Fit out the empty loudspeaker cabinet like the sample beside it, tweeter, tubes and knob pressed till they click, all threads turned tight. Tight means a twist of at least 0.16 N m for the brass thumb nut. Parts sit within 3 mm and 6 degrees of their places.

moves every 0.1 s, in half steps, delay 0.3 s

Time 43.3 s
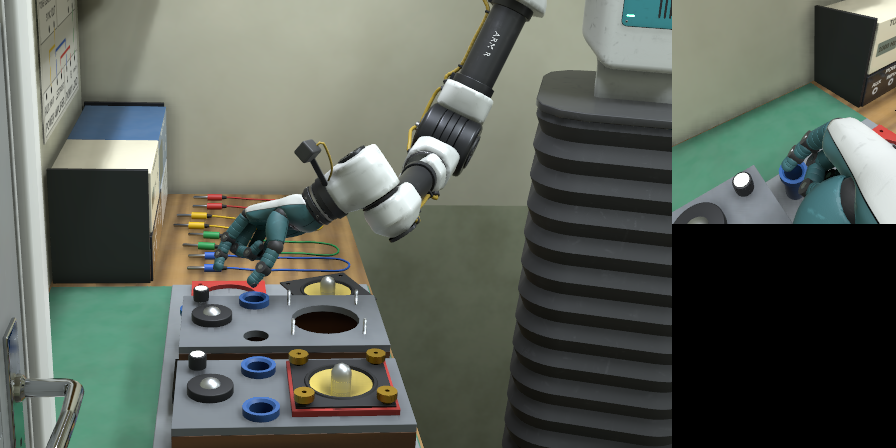C519 R467636587454575453429500570038t515510624i515583625m507544574r490541564l478539559e546605662

R484546515500494500500
R498530504
R503512500
hold
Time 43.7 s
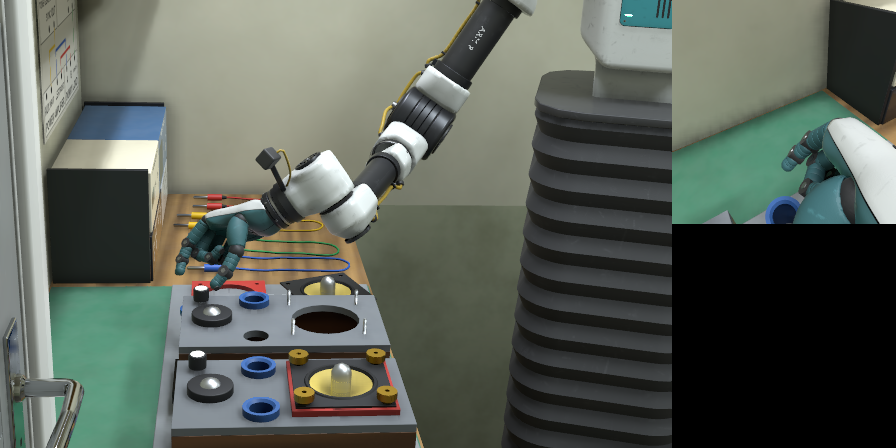C519 R453645597458575448422500563038t515511624i515583625m507544574r490541566l479539559e538602672

R502496499
hold
R502504499
R502516499
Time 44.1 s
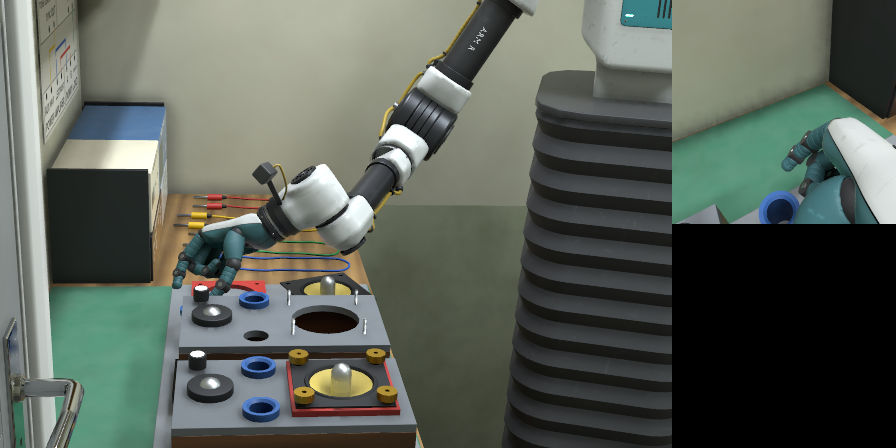C519 R453649597458574448422500562038t515511624i515583625m507544574r490541566l479539559e539603672

R502524499
R503524500
R503518500
R503512500
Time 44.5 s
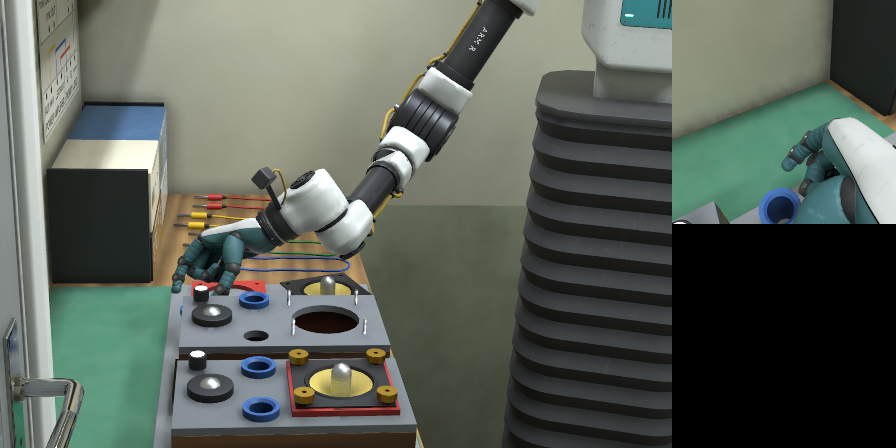C519 R453651597458574448422500563038t515511624i515583625m507544574r490541566l479539559e539603671

R502508499
hold
hold
hold
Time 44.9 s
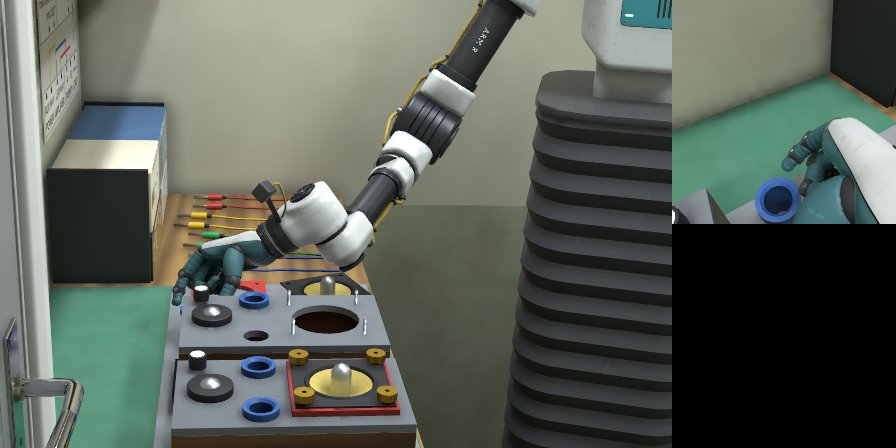C519 R453656597458574448422500563038t515511624i515583625m507544574r490541566l479539559e541603668

Rt500512500i500488500
hold
Rt500511500i500488500
Rt500508500i500494500
Rt500501499i500495499
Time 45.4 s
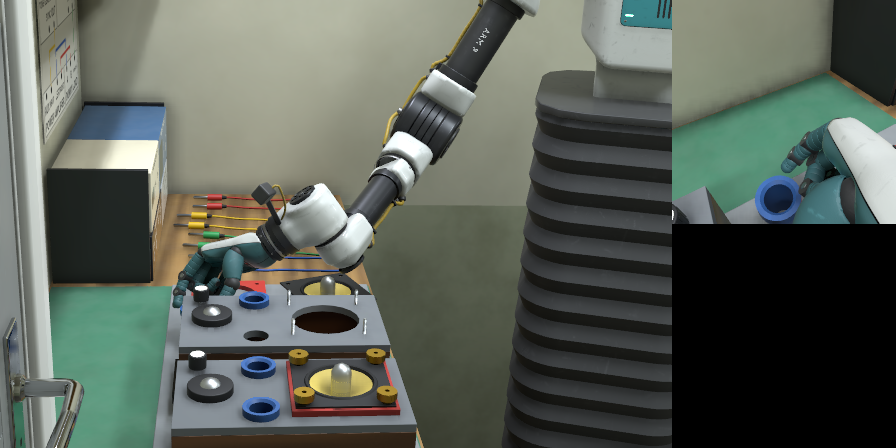C519 R453656597458574448422500563030t515516625i515577626m507544574r490541566l479539559e541603668

Rt501507498i501489497m500500498r500500498l500501498
Rt501513497i502484496m500500497r500500497l501500497
Rt502515497m500500497l501501497
Rt502517497i502485497m500500497r500500497l501501497
Rm500500497r500500497
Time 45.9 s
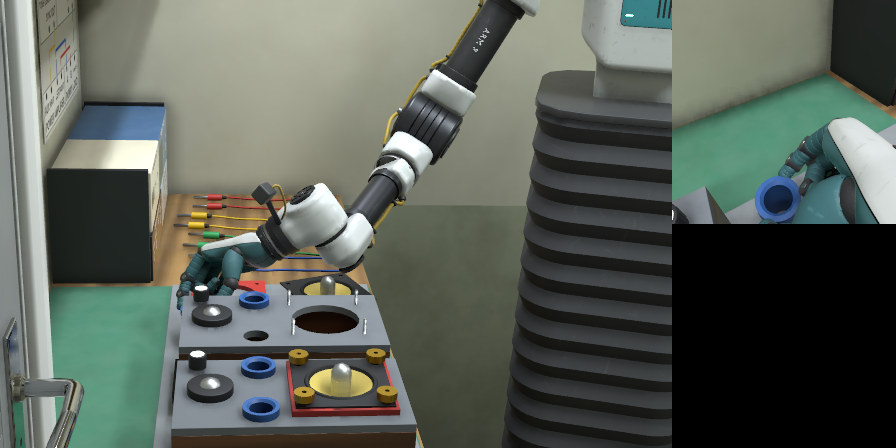C519 R453656597458574448422500563023t515519624i515571625m507544573r490541565l478539559e541603668

Rm500500497l500500498
Rm500500497r500500497l500500498
hold
R501484502i502484496m500500497r500501497l500501498
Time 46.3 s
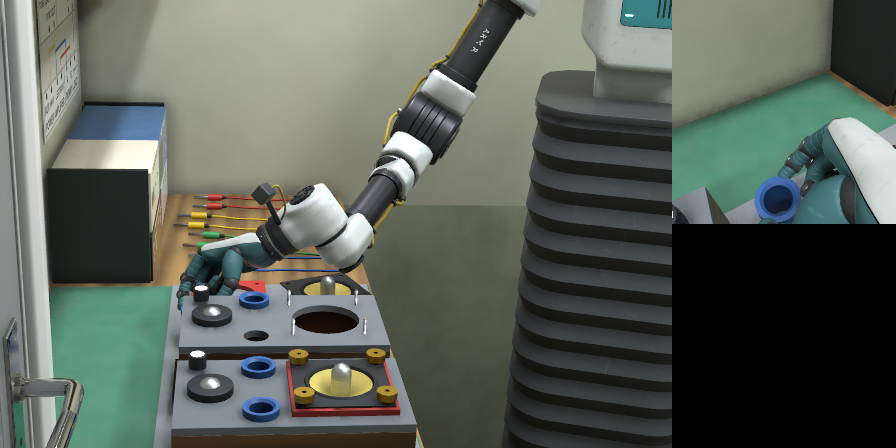C519 R453656597458574448422500563022t515520624i515571625m507544568r490541561l479540555e541603668

R503464500
R503438500m500500497l500501498
R503416500t501516497m500501498r499501498
R503402498
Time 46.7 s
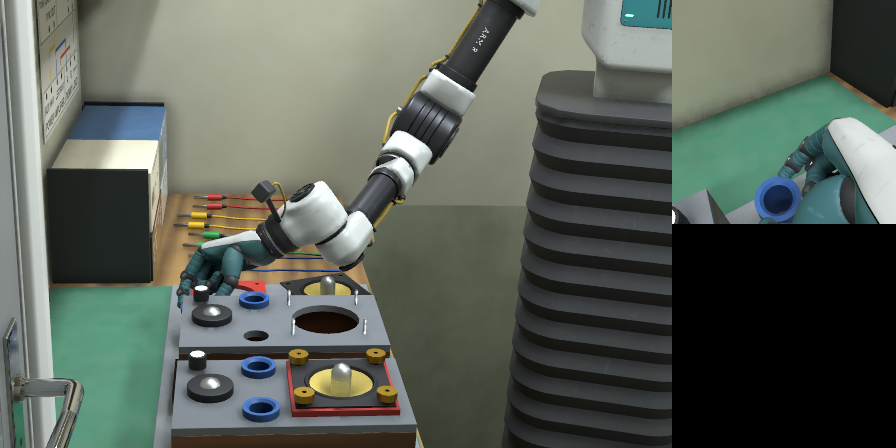C519 R453653597458574448422500563022t515520624i515571625m507544565r490541558l479541552e540603670

R507398489
R516406475
R527414454500502500500
R537432436
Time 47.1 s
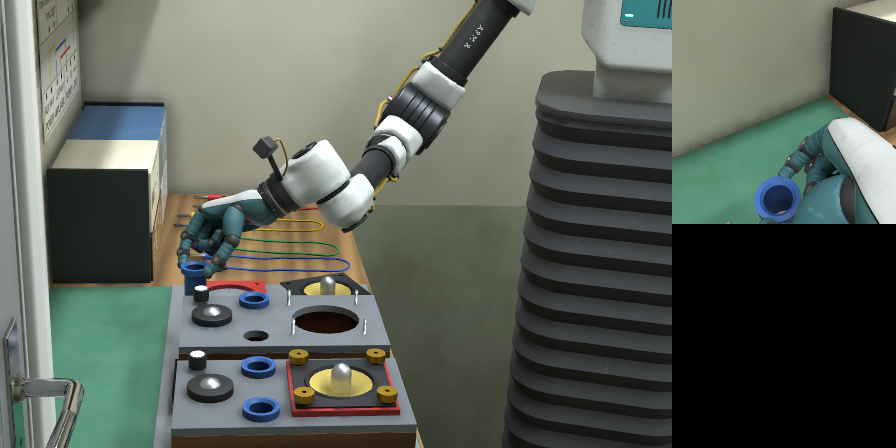C519 R454634597458574448422500563022t515520624i515571625m507545563r490542556l478541551e535600675

R547450423
R551468415
R554482413501502502500
R552494414
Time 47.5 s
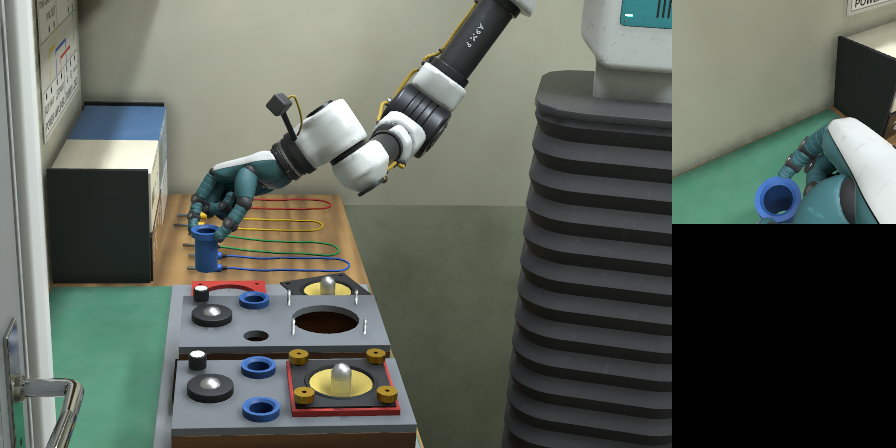C519 R461620584458574448423500563022t515520624i515571625m507545563r490542556l478541551e538601663

R551504415498502501500
R548518422
R543534431
R533544451500500500500
